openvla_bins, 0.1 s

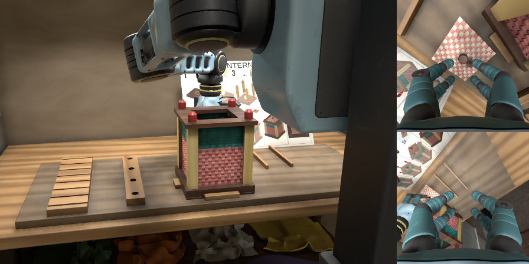R 256 -146 1064, 0 96 28, 88 14 -46, 30, tips 19 -23 131, 19 23 131, -19 23 131, -19 -23 131. L 32 26 1129, -1 96 28, -54 23 -81, 30, tips 19 23 131, 19 -23 131, -19 -24 131, -19 23 131. Base. Camera 414, 0 -96 -28

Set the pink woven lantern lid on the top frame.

128 128 128 128 128 128 67 128 128 128 128 128 128 128 128 128 128 128 128 128 131 129 128 128 128 70 128 128 128 128 128 128 128 128 128 128 128 128 128 128 128
